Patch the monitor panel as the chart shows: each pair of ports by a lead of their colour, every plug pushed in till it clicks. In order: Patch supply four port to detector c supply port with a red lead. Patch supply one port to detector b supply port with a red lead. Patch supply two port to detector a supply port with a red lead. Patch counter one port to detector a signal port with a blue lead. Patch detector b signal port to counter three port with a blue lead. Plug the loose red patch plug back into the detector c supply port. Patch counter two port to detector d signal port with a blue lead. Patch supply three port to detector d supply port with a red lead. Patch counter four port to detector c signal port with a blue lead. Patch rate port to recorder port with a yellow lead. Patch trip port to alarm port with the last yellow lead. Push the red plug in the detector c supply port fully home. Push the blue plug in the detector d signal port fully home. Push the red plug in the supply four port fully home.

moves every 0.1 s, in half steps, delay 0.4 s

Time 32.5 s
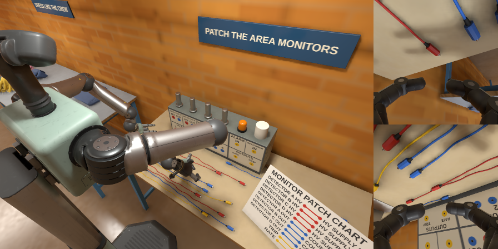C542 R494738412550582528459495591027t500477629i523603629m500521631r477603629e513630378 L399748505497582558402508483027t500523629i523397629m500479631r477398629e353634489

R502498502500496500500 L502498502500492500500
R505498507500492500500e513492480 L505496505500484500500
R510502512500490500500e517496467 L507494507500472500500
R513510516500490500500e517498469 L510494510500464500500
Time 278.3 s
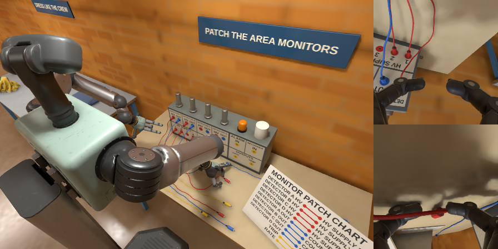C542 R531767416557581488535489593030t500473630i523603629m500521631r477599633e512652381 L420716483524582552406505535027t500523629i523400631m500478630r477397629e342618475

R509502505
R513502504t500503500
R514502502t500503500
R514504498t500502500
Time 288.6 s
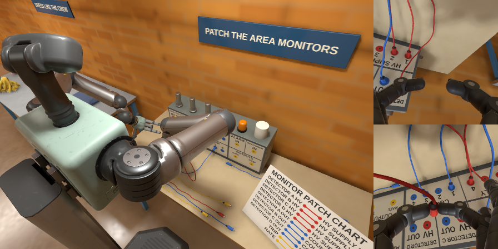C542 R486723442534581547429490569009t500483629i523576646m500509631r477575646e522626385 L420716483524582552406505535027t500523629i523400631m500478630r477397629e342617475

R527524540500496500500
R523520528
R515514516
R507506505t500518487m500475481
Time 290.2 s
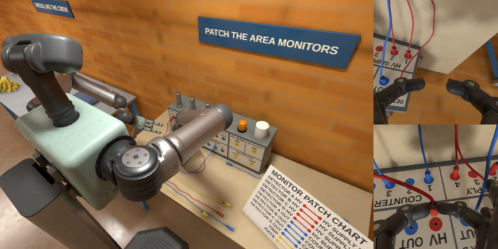C542 R493728468525582552417490555008t500483630i523576646m500509632r477576646e520623388 L420716483524582552406505535027t500523629i523400631m500478630r477397629e342617475

R510496512505500507500
R508498509e498498502
hold
hold
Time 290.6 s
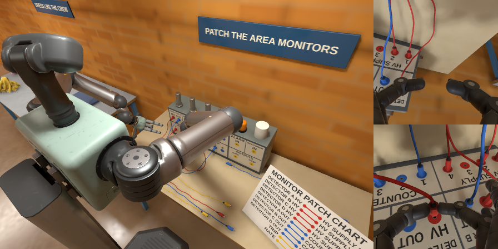C542 R495725471513580558417476551008t500483630i523577645m500509631r477577645e526621382 L420716483524582552406505535027t500523629i523400631m500478630r477397629e342617475

hold
hold
Ri500513493r500512494
Ri500518490r500518490
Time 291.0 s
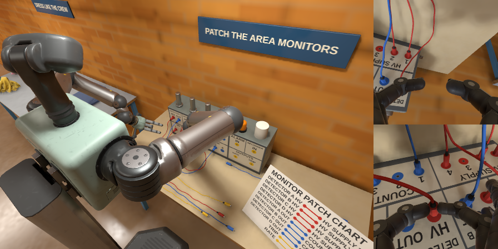C542 R497725473511580559418474551008t500483630i523577645m500509632r477577645e527621381 L420716483524582552406505535027t500523629i523400631m500478630r477397629e341617475

Ri500517489r500518489
R500498498i500515489r500515489
Ri500511491r500511491
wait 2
Ri500501499
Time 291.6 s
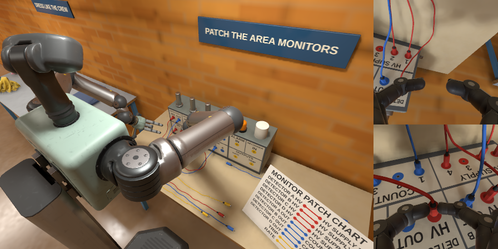C542 R497725472511580559418474551008t500483630i523593637m500509632r477592637e527621381 L420716483524582552406505535027t500523629i523400631m500478630r477397629e341617475

hold
hold
R504500499
R507500503
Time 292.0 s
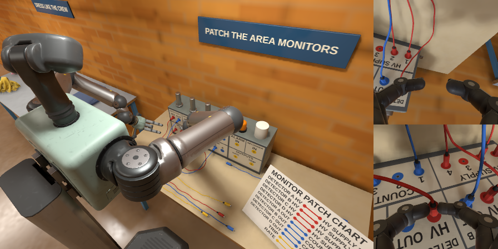C542 R497725473511580559418474551008t500483630i523603628m500509632r477603628e527621381 L420716483524582552406505535027t500523629i523400631m500478630r477397629e341617475

R507500505
R505498505
R505498503
R505498503
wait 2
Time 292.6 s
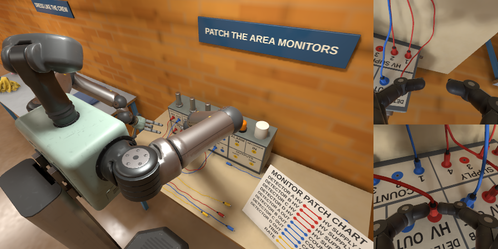C542 R498726474511580559418474551008t500483630i523603628m500509632r477603628e527621382 L420716483524582552406505535027t500523629i523400631m500478630r477397629e341617475

hold
R504498501
R507496503
R507496505
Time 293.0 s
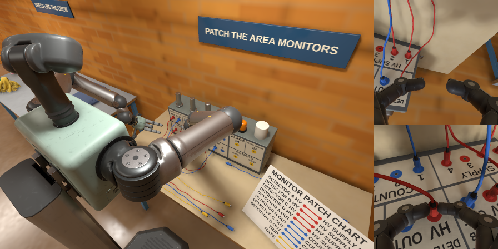C542 R498726475511580559418474551008t500483630i523603628m500509632r477603628e526621382 L420716483524582552406505535027t500523629i523400631m500478630r477397629e341617475

R509496507
hold
hold
hold
hold
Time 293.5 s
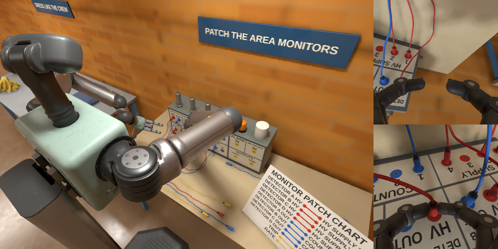C542 R498726475511580559418474551008t500483630i523603628m500509632r477603628e526621382 L420716483524582552406505535027t500523629i523400631m500478630r477397629e341617475

R505498503
hold
R507498505
R509496507
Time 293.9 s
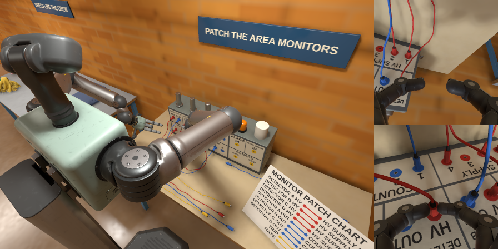C542 R499726475511580559418474551008t500483630i523603628m500509632r477603628e526621382 L420716483524582552406505535027t500523629i523400631m500478630r477397629e342617475

R510496510
R512496512
R512496512
hold
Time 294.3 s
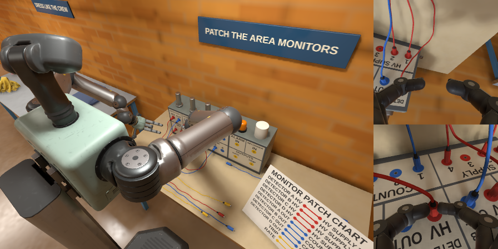C542 R499726475511580559418474551008t500483630i523603628m500509632r477603628e526621382 L420716483524582552406505535027t500523629i523400631m500478630r477397629e342617475

hold
hold
hold
hold
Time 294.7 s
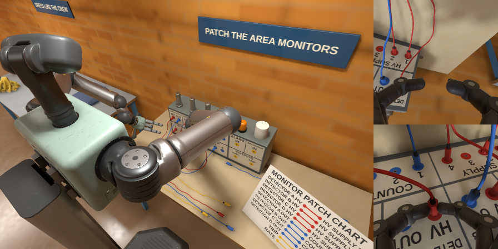C542 R500726476511580559418474551008t500483630i523603628m500509632r477603628e526622382 L420716483524582552406505535027t500523629i523400631m500478630r477397629e342617475

R502498500t500507496m500489494
R501498496t500501499m500498499
Rt500499500m500501500
R499500494
R494500489t500498500m500501500
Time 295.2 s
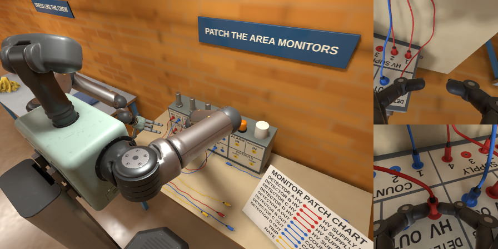C542 R500726477511580559418474551008t500483630i523603628m500509632r477603628e526622383 L420716483524582552406505535027t500523629i523400631m500478630r477397629e342617475

R489500484t500498500m500501500
R487500482500502500500t500495500m500505500
R484502480t500493500m500510499
R487502482t500495500i500500501m500508499r500500501
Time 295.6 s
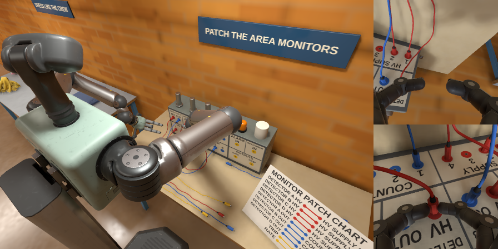C542 R500726477511580559418474551010t500483630i523603628m500510632r477603628e526621382 L420716483524582552406505535027t500523629i523400631m500478630r477397629e342617475

R489500484t500499500
Rt500502499i500499501m500501499e497498505
hold
Rt500502500
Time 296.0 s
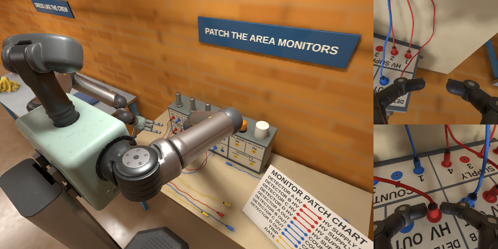C542 R497726474512580559418474552018t500479630i523603628m500515632r477603628e527622381 L420716483524582552406505535027t500523629i523400631m500478630r477397629e341617475

hold
hold
R502498500
R505498505
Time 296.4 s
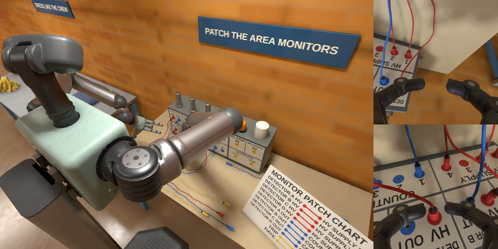C542 R496726472512580559419474552023t500478629i523602629m500519631r477603629e527622381 L420716483524582552406505535027t500523629i523400631m500478630r477397629e341618475

R507498507
R507498505
hold
hold
hold
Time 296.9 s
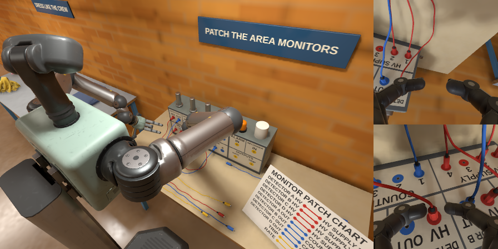C542 R496726473512580559418474552022t500479629i523602629m500519630r477603629e526622382 L420716483524582552406505535027t500523629i523400631m500478630r477397629e341618475

Rt500503500m500497500
Rt500505500m500495500
hold
Rt500504500m500495500
R500498498t500498500m500495500
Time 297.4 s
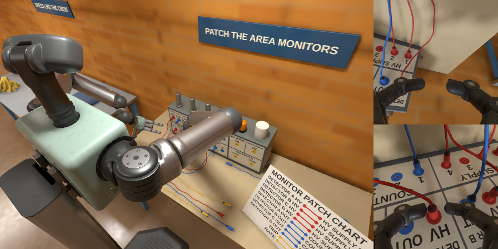C542 R497726474512580559418474552022t500479629i523602629m500519630r477603629e526622382 L420716483524582552406505535027t500523629i523400631m500478630r477397629e341618475

Rm500495500
Rm500495500
Rm500495500
Rm500495500
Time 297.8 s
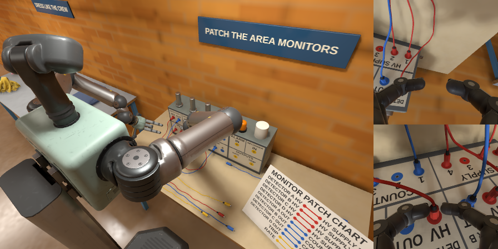C542 R497726474512580559418474552012t500483629i523602629m500513631r477603629e526622382 L420716483524582552406505535027t500523629i523400631m500478630r477397629e341618475

Rt500503499m500499499
Rt500505498i500497503m500497497r500498502
Rt500507497i500494505m500494495r500495505
Ri500494505m500492495r500492506
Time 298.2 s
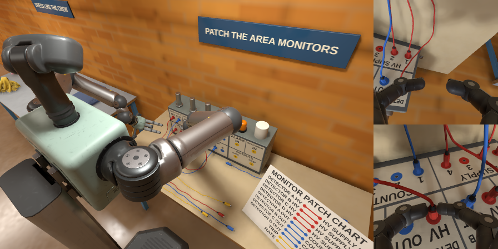C542 R497726474512580559418474552010t500481629i523602629m500508631r477603629e526622382 L420716483524582552406505535027t500523629i523400631m500478630r477397629e341618475

Rt500507497i500494505m500491495r500493506
Ri500494505r500494505
Ri500493505r500493505
Ri500493505r500494504
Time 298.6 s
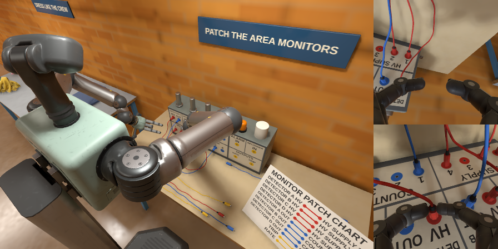C542 R497726474512580559418474552009t500482629i523599632m500508631r477600632e526622382 L420716483524582552406505535027t500523629i523400631m500478630r477397629e341618475

Rt500511494m500484489r500498501
Rt500517489i500496502m500476481r500498501
R500496500t500520487i500497502m500472476r500496502
R502492502i500496502r500495503
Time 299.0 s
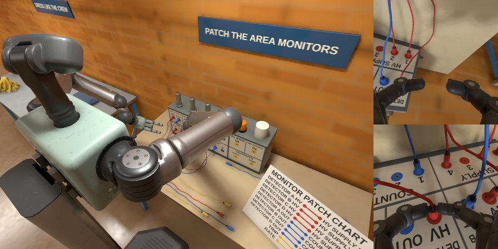C542 R497726474512580559418474552008t500482629i523592638m500508631r477591639e526622382 L420716483524582552406505535027t500523629i523400631m500478630r477397629e341618475

R503490506i500495503m500471476r500494503
R506492511t500521486i500496502r500495503
R508494513i500496502m500472476r500496502
R511494516r500496502
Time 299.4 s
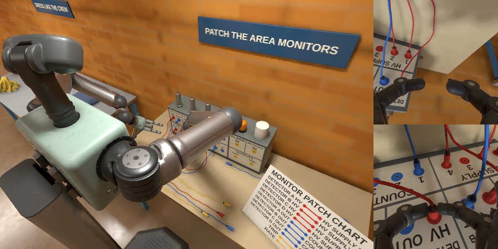C542 R497726474512580559419474552008t500482630i523587641m500508631r477587641e526622382 L420716483524582552406505535027t500523629i523400631m500478630r477397629e341618475

R513494516
R513492516i500498501
R513492516502502500500
R513494516t500521485i500498501r500498501
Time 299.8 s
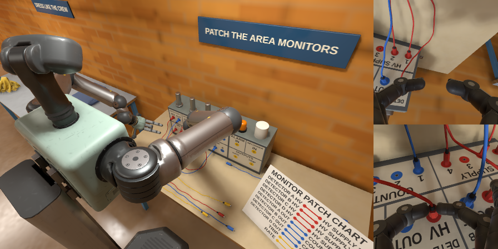C542 R498726474512580559419474552008t500482630i523582644m500508631r477582644e526622382 L420715483524582552406505535027t500523629i523400631m500478630r477397629e341618475

hold
hold
R505496505t500512494m500484490r500500499
R499498496t500500501i500501500m500499500r500501500
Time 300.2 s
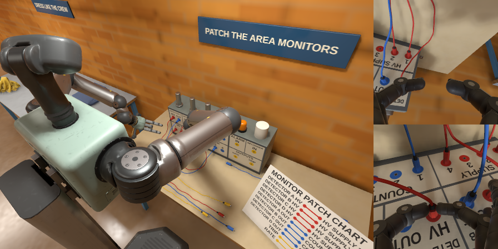C542 R498726475512580558419474553008t500482630i523580644m500508631r477580645e526622382 L420715483524582552406505535027t500523629i523400631m500478630r477397629e342618475

R497498494t500499500m500501500
R497500492r500501500
R494502489t500499500m500502500e498496502
R493504485t500498500i500499500m500502500
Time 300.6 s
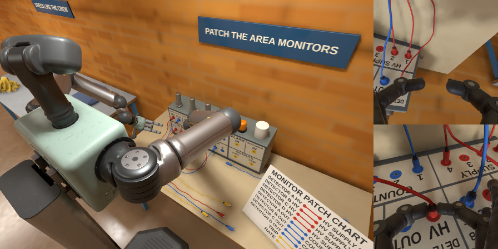C542 R498726475512580559419474553008t500482630i523579645m500508631r477578645e526622382 L420716483524582552406505535027t500523629i523400631m500478630r477397629e342618475

R494500489t500496499i500507496m500507500r500508496
R499500492t500494499i500511494m500510500r500513492
Rt500497499i500513492r500513492
Rt500500499i500510493r500511492
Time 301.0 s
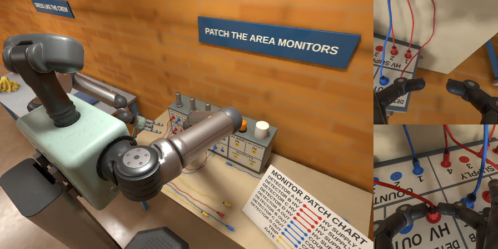C542 R497726474512580559419474552010t500481630i523581645m500509631r477579645e526622382 L420716483524582552406505535027t500523629i523400631m500478630r477397629e341618475

R499496496t500503500i500508494m500501500r500512491
R497482494t500499500i500509493m500503500 L503500493500502500500
R494464491t500499500i500508494r500506495 L507502491
R488452480m500502499r500503497 L512504486500504498500
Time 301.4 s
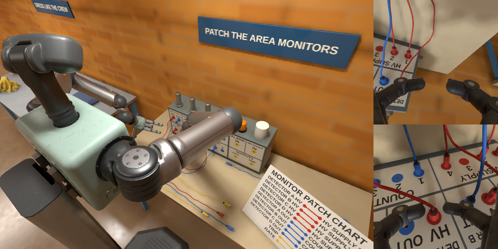C542 R496726473512580559419474552023t500477629i523591638m500518631r477591638e526622382 L420716483524582552406505535027t500523629i523400631m500478630r477397629e341617475

R482446467 L515504483500506498500
R479446451i500502498e521464482 L519506480500508498500
R484448434500502498500e523462478 L522508476500510498500
R512456417497504496500e534464460 L526512473500512498500
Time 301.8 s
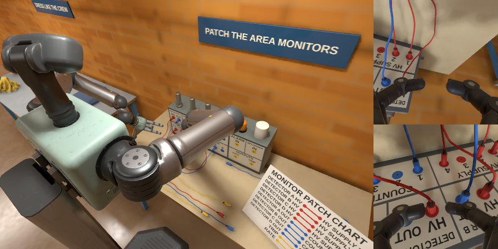C542 R495721472512580559419474552026t500477629i523601631m500521631r477601630e527620381 L421716482525582552407505536027t500523629i523400631m500478630r477397629e342618475

R539466408497508496500e543470444 L529514471499514496500
R558474403497510494500e543474432 L533514468499514496500
R564478402495508495500e543476423 L533514466499514496500
R566478401495508495500e540476414 L535514468497516496500
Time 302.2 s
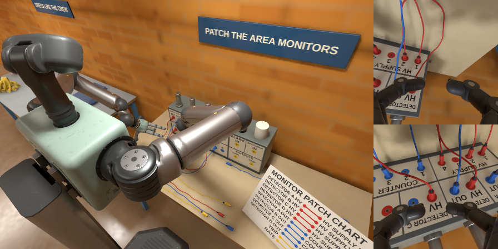C542 R492710460513580559419474553026t500477629i523601631m500521630r477602629e532612377 L426719478529582550410507542027t500523629i523400631m500478630r477397629e344619476

R564480402495510495500e534478413 L533516466497516496500
R564478400497510492500e530482401 L533516466497516496500
R562476402497510494500e531502385 L533516466497516496500
R566478401495510495500e522510372 L533516466499514496500e524520500
